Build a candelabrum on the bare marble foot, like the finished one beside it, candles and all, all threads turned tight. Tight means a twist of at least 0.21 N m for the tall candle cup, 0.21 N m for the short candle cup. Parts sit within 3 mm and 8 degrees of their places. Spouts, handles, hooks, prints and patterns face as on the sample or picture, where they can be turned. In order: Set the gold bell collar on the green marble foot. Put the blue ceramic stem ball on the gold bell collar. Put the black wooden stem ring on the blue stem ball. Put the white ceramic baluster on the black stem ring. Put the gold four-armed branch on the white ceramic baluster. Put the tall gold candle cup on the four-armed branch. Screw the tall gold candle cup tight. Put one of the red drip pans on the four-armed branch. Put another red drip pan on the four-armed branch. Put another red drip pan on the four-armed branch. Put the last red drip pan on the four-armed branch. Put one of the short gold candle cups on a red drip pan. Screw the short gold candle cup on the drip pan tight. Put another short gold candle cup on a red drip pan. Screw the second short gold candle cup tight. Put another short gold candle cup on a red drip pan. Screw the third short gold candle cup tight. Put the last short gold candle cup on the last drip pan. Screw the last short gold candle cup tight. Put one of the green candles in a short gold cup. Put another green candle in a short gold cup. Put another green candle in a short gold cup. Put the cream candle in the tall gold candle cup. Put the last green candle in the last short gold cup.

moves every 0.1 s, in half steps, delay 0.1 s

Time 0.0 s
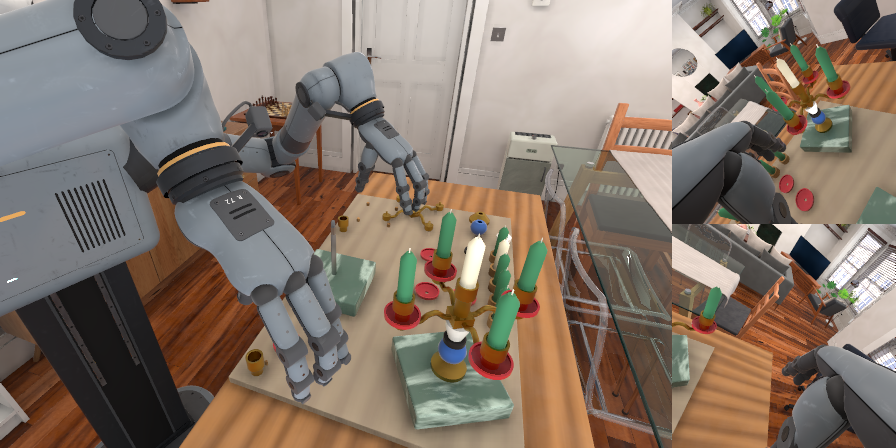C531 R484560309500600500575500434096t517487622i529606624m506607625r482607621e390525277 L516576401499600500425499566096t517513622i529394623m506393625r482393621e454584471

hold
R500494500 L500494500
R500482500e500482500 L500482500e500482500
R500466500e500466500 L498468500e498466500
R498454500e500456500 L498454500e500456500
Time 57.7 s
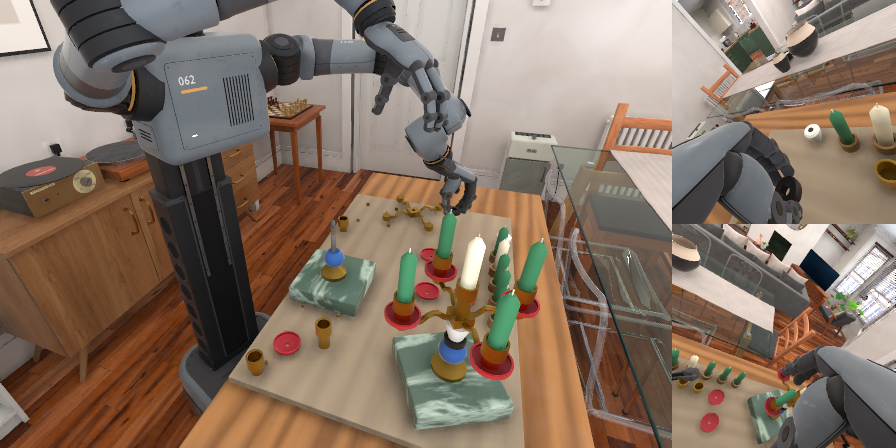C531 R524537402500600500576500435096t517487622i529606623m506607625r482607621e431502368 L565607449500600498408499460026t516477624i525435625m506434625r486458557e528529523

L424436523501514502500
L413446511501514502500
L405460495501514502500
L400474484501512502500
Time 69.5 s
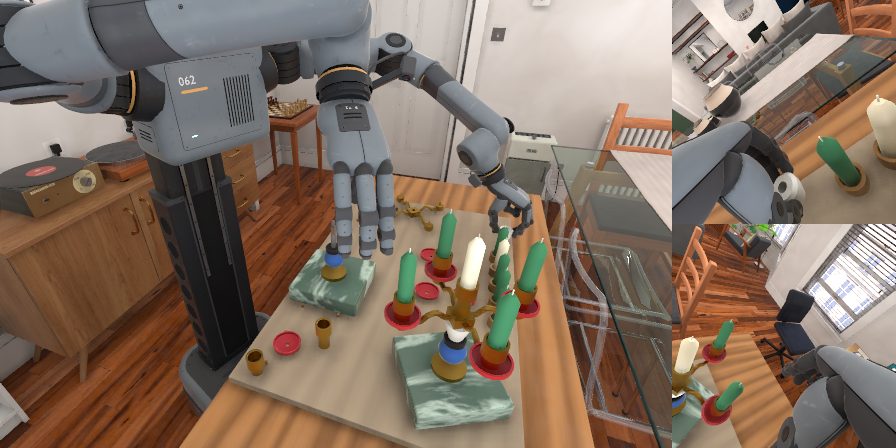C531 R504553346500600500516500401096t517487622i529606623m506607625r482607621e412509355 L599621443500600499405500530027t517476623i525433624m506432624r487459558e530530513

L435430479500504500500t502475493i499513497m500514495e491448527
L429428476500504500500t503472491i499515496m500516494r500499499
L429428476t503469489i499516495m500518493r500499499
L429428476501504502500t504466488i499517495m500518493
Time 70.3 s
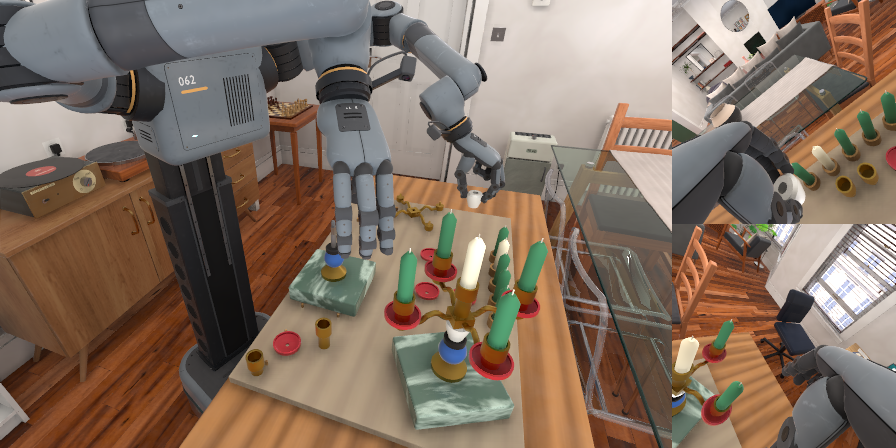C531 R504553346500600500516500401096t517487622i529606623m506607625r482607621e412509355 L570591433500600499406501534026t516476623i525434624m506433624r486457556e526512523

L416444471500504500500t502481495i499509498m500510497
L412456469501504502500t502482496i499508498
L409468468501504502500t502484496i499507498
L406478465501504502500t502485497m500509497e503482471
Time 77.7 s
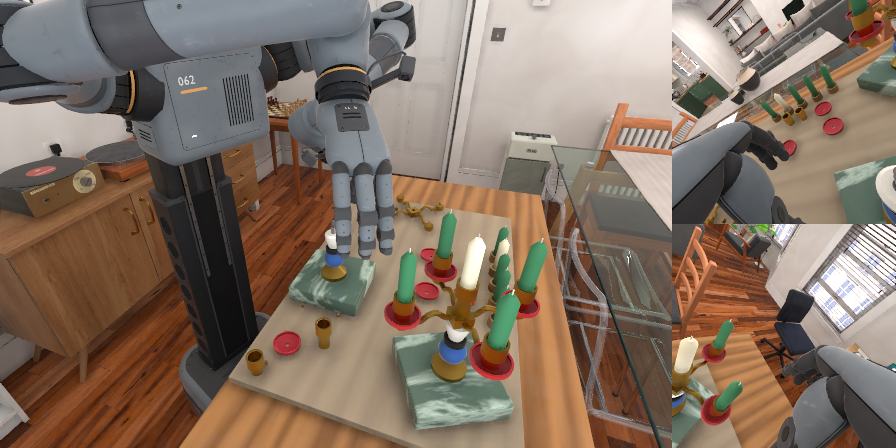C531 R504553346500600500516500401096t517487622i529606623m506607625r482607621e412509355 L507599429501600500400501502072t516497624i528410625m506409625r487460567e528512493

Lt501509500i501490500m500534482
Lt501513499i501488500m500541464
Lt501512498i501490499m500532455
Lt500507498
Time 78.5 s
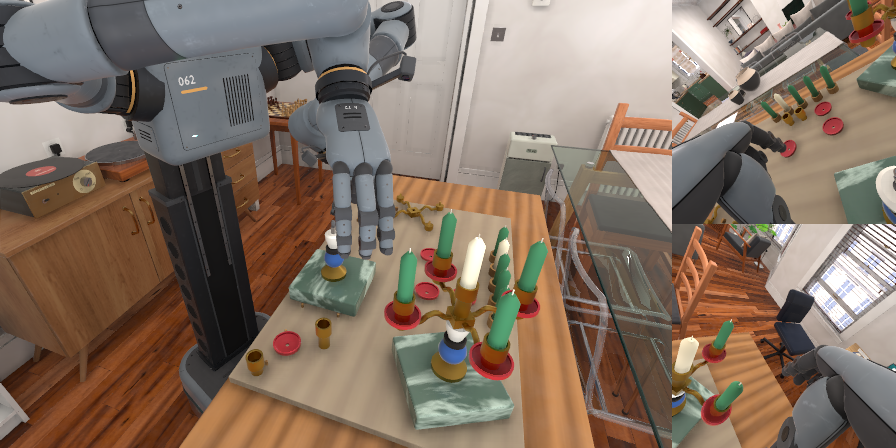C531 R504553346500600500516500401096t517487622i529606623m506607625r482607621e412509355 L507599429501600500400501502071t517513622i529395624m506456576r487460567e528512493

L531512543498464501500t500488502i499511501
L545518562500452500500i499514501
L555522573500442500500t500492501i499507500
L558526578500438500500t500494500i500505500e502510548
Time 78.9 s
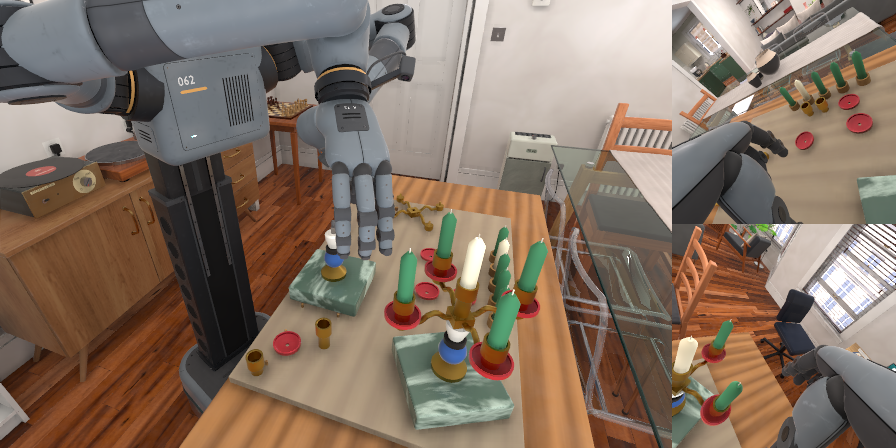C531 R504553346500600500516500401096t517487622i529606623m506607625r482607621e412509355 L513602437501600499402501479057t517504623i528405625m506456575r487460567e529514499

L557526581502436499500t500496501i500504501m500500499
L556522579502436499500t500486501i499514501m500500497r500499498
L557522576500438500500t500496500i500503500m500500499r500499500
L558524578500438500500t500490500i499508500m500500498r500500498
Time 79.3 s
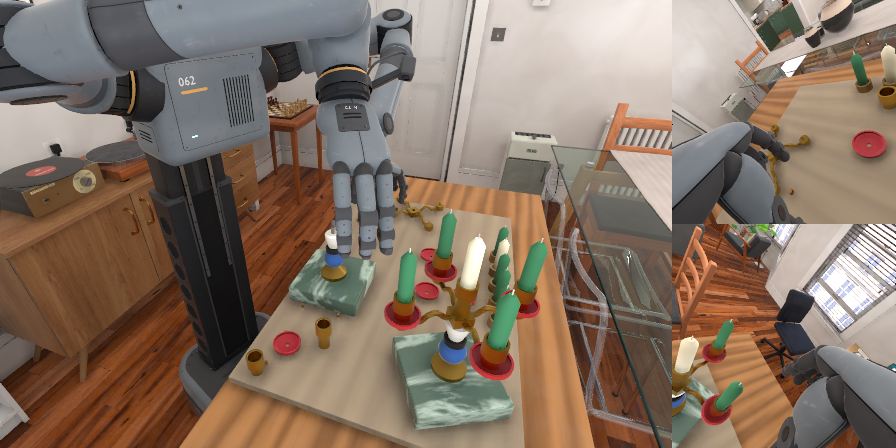C531 R504553346500600500516500401096t517487622i529606623m506607625r482607621e412509355 L526607454501600500423501436046t517496624i527413626m506456574r487460566e529516510

L556524579502436499500t500506499i501493499m500500501r500500501
L556524579502436499500
L557524576500438500500m500500502
L554528571500442500500
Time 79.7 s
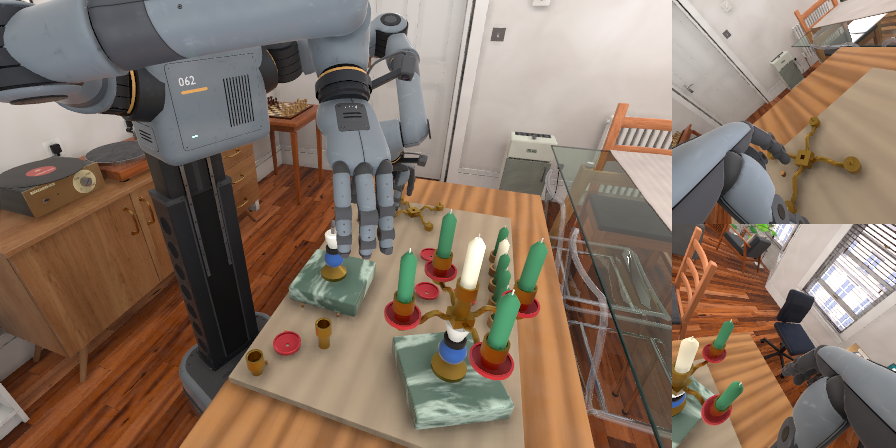C531 R504553346500600500516500401096t517487622i529606623m506607625r482607621e412509355 L538612472501600502462502407044t517494624i527413625m506456574r487460566e528519521

L546530564500450500500
L531534543500468500500e500510504
L514532520500484500500
L505520504
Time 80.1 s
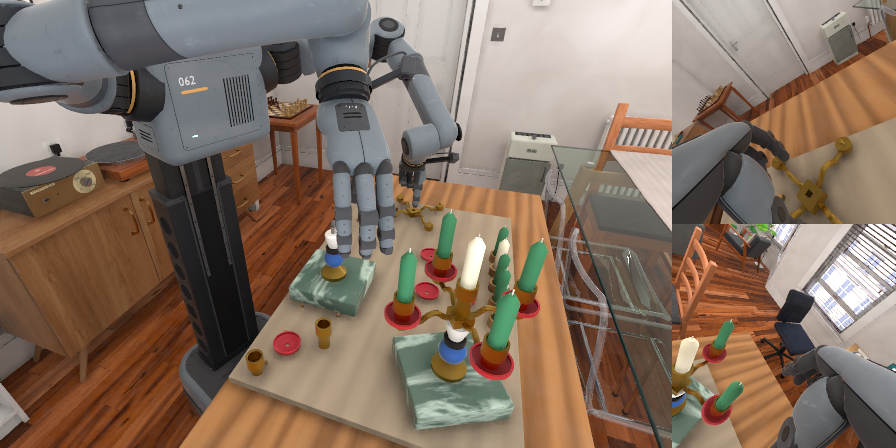C531 R504553346500600500516500401096t517487622i529606623m506607625r482607621e412509355 L548619485500600502498502400048t517498624i527410625m506456575r487459567e527522526

hold
hold
L498498501500500500500
L500502500t500497500i500503500
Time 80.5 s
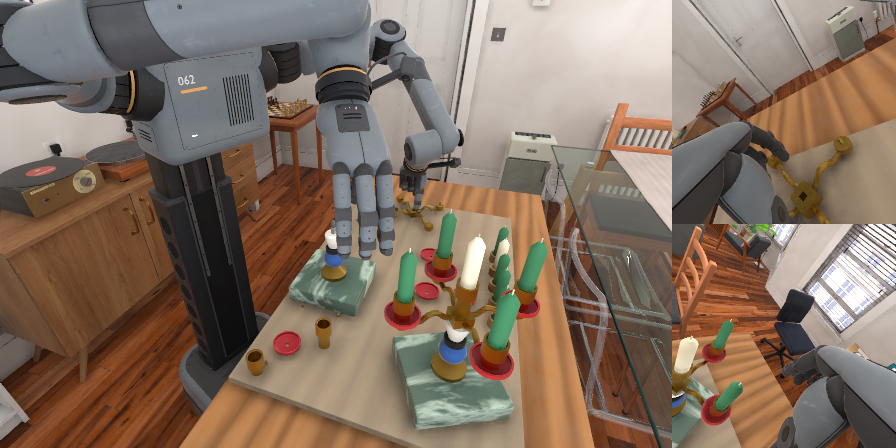C531 R504553346500600500516500401096t517487622i529606623m506607625r482607621e412509355 L548622486501600502500502400048t517498624i527410625m506456575r487459567e527523525

L497518499t500492500i499509500
L495534498t500488500i499513500
L495540498t500489500i499512500
L497536499500498500500t500490500i499512500
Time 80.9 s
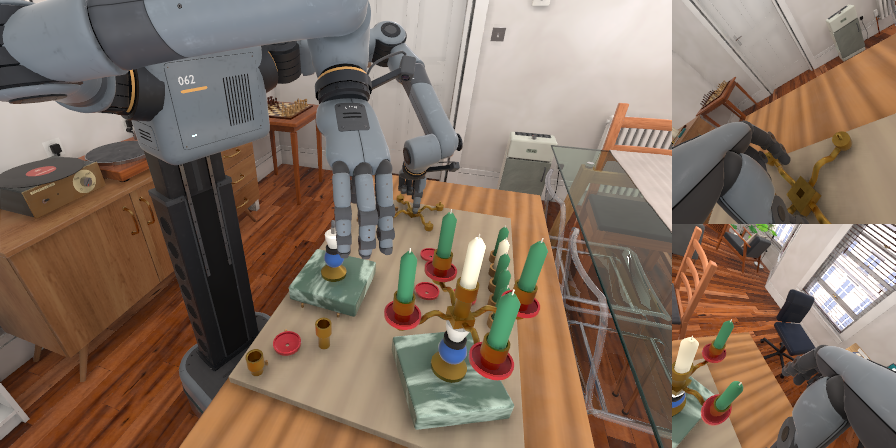C531 R504553346500600500516500401096t517487622i529606623m506607625r482607621e412509355 L548626486500600502501502400038t517491624i527418625m506456575r487459567e528525524

L497524499t500492500i499512500
L500512500t500493500i499512500
Lt500492500i500505500
Lt500501500
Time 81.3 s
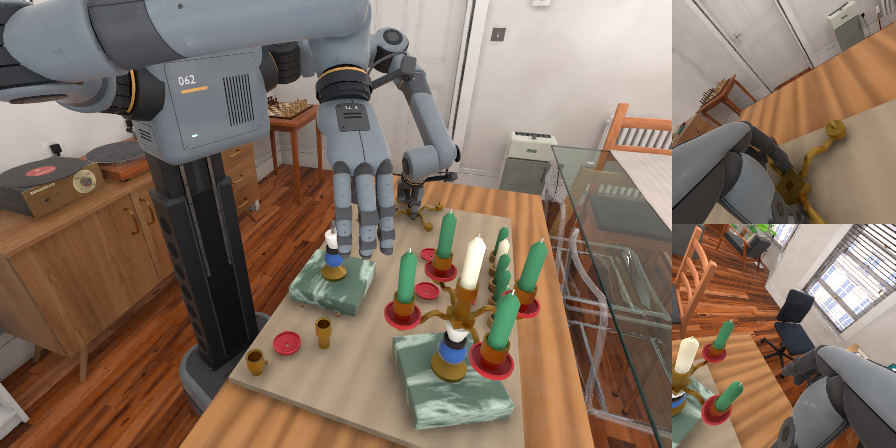C531 R504553346500600500516500401096t517487622i529606623m506607625r482607621e412509355 L548631486500600502502502400021t517481624i525431625m506456575r487459567e528528521

Lt501487497i499514495m500500498r500500499
Lt503474492i498528488m500500497r500500497
Lt504463487i497536482
Li497534483m500500497r500500497
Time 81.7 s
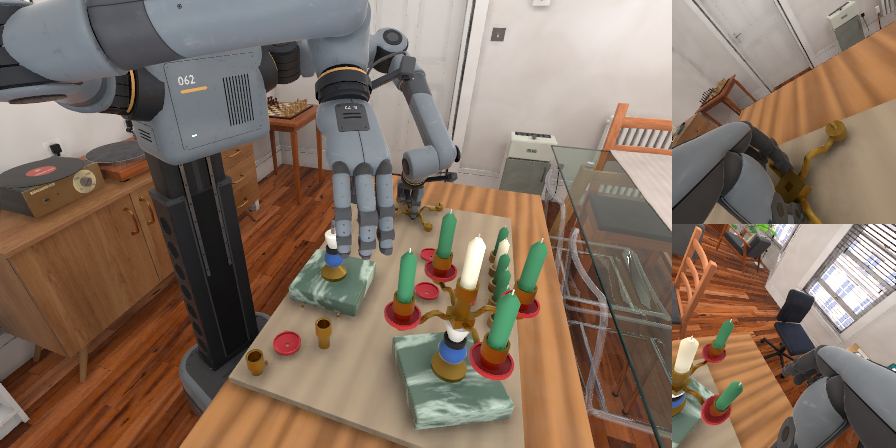C531 R504553346500600500516500401096t517487622i529606623m506607625r482607621e412509355 L547631486500600502502502400018t517480623i525434624m506456574r487459566e528528521

Lt505463487i497535483m500500497r500500497
Lt507463486i497536482m500500497
Lt508463486m500500497r500500497
hold
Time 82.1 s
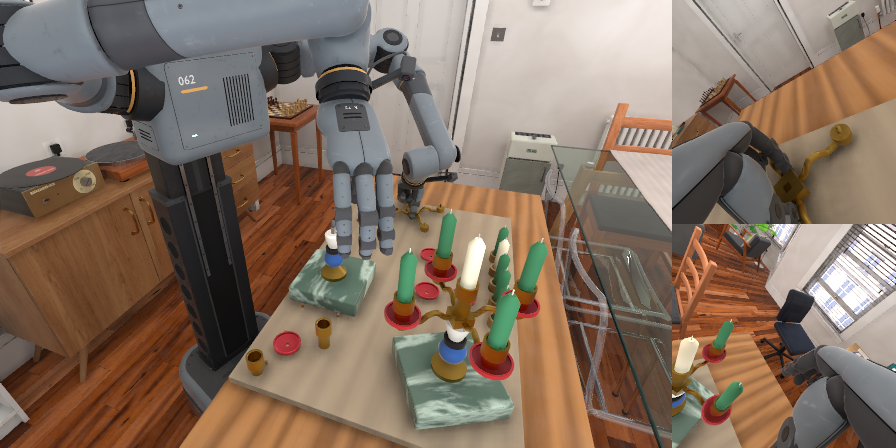C531 R504553346500600500516500401096t517487622i529606623m506607625r482607621e412509355 L548631486500600502502502400016t513478623i525435624m506456570r487459562e528528521

L496496497500502500500t509464487m500500497r500500497
L491476487500510500500i497535483m500500497
L482454473500522500500t510466488i497534484m500500497r500499498
L463446449500540500500i497533484m500500497r500499498
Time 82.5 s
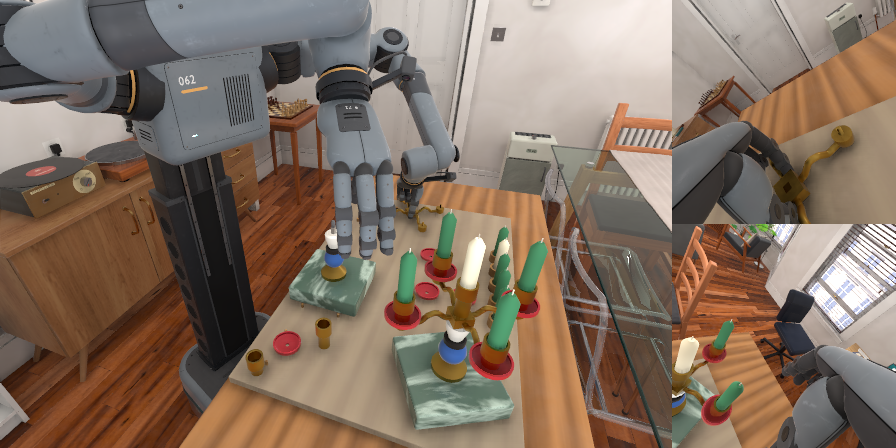C531 R504553346500600500516500401096t517487622i529606623m506607625r482607621e412509355 L547630485500600502498502400016t513478623i525435625m506456566r487459559e528527522

L448446428502556499500t510468489i497532485m500499498
L441446415501562497500t509469490i497531486r500499499
L441448415500564500500t509470491i498530487e505476453
L442450417500564500500t508471491i497529487
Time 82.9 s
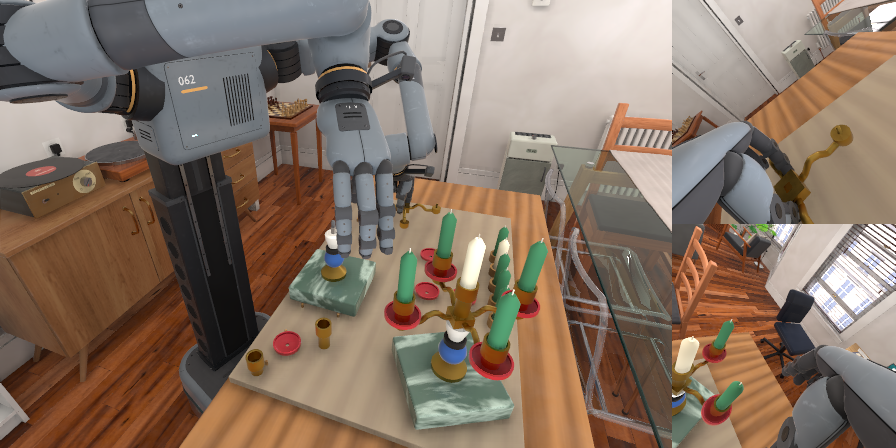C531 R504553346500600500516500401096t517487622i529606623m506607625r482607621e412509355 L537618470502600502461502408017t514478623i525435625m506455564r487458557e529522517

L442450417500564500500t508472492i498528488
L443450419500562500500
L440450418500562500500t507473492
L440450418500564500500i498527488
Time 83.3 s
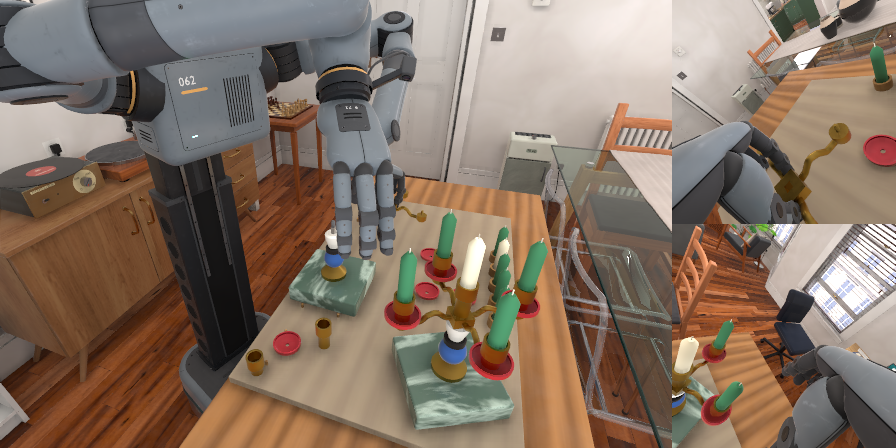C531 R504553346500600500516500401096t517487622i529606623m506607625r482607621e412509355 L525608452502600501423502437018t516479623i525435625m506455564r486458557e530517506

L442450417500564500500
L443450419500564500500t507472492i498529488
L443450419500564500500t507470491i498530487
L443448419500562500500e486466460
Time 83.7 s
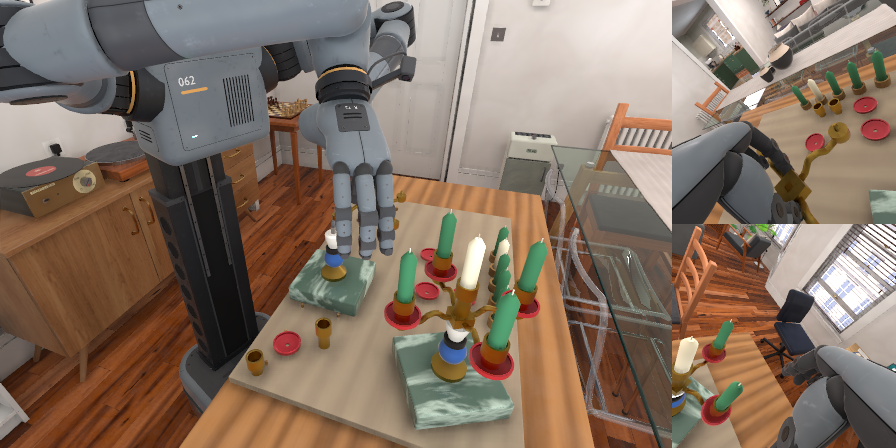C531 R504553346500600500516500401096t517487622i529606623m506607625r482607621e412509355 L512597434502600500402502481018t516479623i525435625m506455564r486458557e528511496

L441450420500562500500e487468466
L443450419498564501500e484470472
L447456422498560501500t506471491i498529487
L458472440498546501500
